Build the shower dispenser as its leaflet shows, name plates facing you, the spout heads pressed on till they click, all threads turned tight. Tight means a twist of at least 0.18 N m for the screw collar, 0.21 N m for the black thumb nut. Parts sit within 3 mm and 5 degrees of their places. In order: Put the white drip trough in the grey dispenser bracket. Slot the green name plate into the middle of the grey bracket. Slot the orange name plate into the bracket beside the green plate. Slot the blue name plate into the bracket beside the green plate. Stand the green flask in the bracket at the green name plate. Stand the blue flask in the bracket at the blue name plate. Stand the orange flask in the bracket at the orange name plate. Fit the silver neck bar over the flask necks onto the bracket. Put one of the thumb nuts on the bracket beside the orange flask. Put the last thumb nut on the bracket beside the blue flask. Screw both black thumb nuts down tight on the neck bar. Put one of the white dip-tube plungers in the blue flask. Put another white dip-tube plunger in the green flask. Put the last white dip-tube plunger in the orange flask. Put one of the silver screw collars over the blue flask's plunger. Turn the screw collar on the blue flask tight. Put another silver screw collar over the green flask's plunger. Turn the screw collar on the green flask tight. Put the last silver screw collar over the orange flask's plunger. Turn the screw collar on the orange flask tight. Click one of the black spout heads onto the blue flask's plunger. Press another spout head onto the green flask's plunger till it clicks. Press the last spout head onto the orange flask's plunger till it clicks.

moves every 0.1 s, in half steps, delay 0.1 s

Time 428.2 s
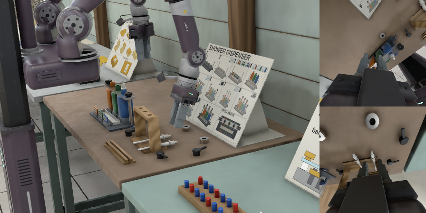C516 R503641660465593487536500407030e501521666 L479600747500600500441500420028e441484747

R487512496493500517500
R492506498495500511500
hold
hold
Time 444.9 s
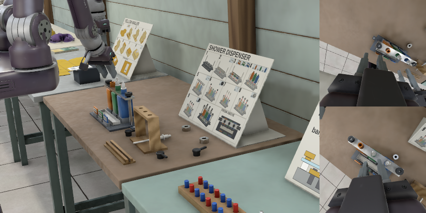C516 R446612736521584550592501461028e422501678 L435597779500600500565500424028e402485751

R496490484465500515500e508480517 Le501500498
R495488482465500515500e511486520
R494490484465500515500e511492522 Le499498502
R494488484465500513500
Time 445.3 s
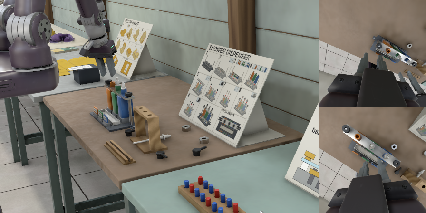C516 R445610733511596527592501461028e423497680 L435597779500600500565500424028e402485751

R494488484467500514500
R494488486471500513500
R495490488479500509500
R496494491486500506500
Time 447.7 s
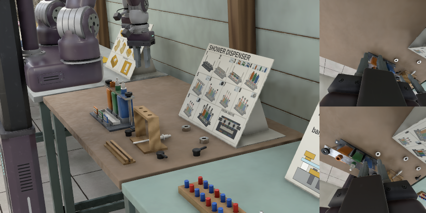C516 R478607745499600500592501461028e459498700 L470597794499600500565500424028e435484765

hold
hold
hold
hold
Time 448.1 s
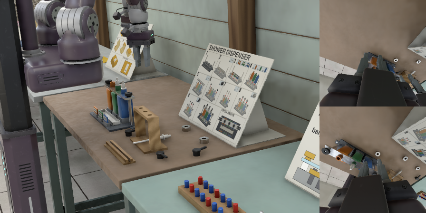C516 R477607744500600501592500461028e459498700 L468596793500600500565500424028e436484766

hold
hold
hold
hold
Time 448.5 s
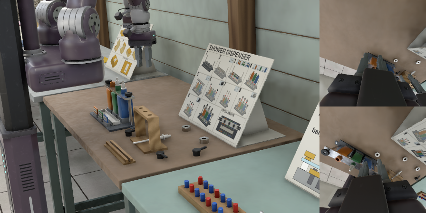C516 R477607745499600500592501461028e459499700 L469596794500600500565500424028e436484766

hold
R507506481500506500503
R515514459500512500500
R524522434500520500500
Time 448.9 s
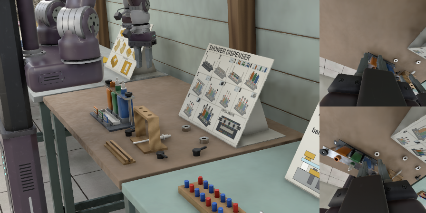C516 R479609741499600500590501457031e461498699 L469597794500600500565500424028e436485766

R531528417500528500500
R535532408500530500500
R537534402500532500500
R538536400500532500500
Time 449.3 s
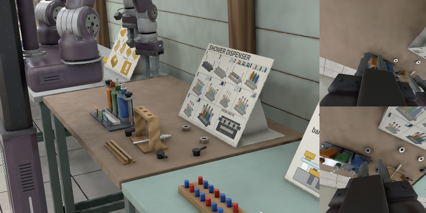C516 R487616723499600501579501439031e467498692 L469596793500600500565500424028e436485766

R538536400498534499500
R538536400498534499500
R538536400498532499500
R538536400498532499500
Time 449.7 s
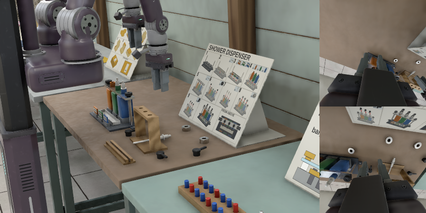C516 R495624702499600501562502421031e477501684 L469596794500600500565500424028e436485766

R538536400498532499500
R536532406499530498500
R531530415499528498500
R522522435498520499500
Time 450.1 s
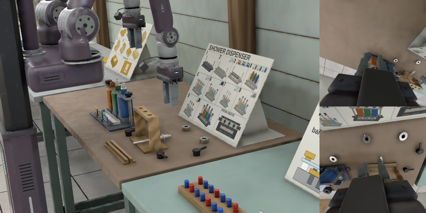C516 R502630685499600501545501411031e485504676 L469596793500600500565500424028e436485766

R515514459498514499500
R508506479
hold
hold
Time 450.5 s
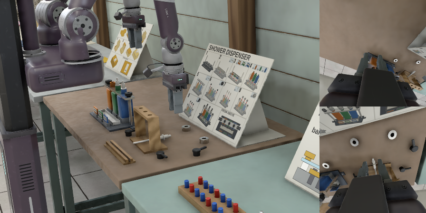C516 R505633678499600501537501407031e490507670 L469596793500600500565500424028e436485766

hold
hold
hold
hold
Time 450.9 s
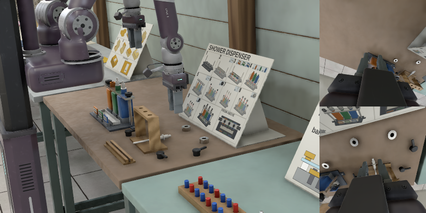C516 R505633678499600500537501407031e490507670 L469596793500600500565500424028e436485766

hold
R495502496499500504500
R491508495495500511500
R487514494493500519500
R485518496489500524500
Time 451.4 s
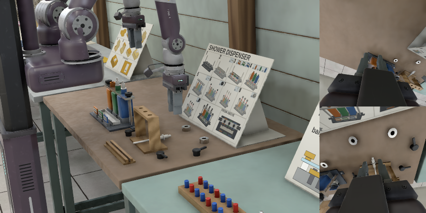C516 R504635677491600497537501407031e492510671 L469596793500600500565500424028e436485766

R481520495489500526500
R479522492488502528500
R479522492488502530500
R479522494488500530500
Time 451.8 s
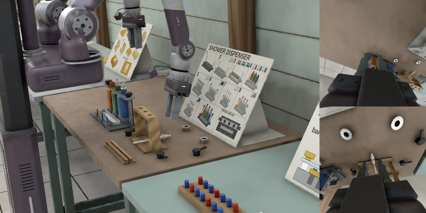C516 R500639676471595488536500407031e498518674 L469596793500600500565500424028e436484766

R481520495490500528500
R483516495491500525500
R489512495493500517500
R493506496495500509500
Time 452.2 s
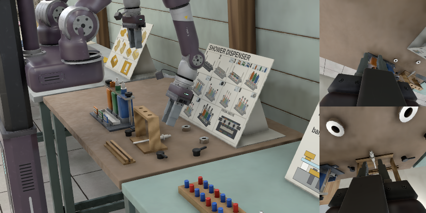C516 R496643675454587482536500407031e502527676 L469596793500600500565500424028e436484766

R494502498
R496500499
hold
hold
hold
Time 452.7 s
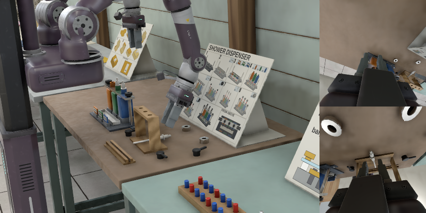C516 R496644675453586481536499407031e503528676 L469596793500600500565500424028e436484766

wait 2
R498510499499500502500
R498524499499500504500
R498536499
R498538499
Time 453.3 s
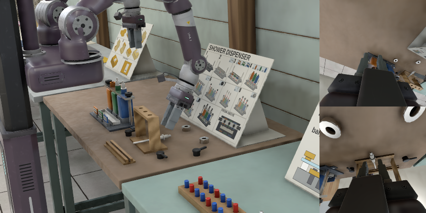C516 R496647675451585481536500407031e504533677 L469596793500600500565500424028e436484766

R498532499
R498522499
R498510499
hold
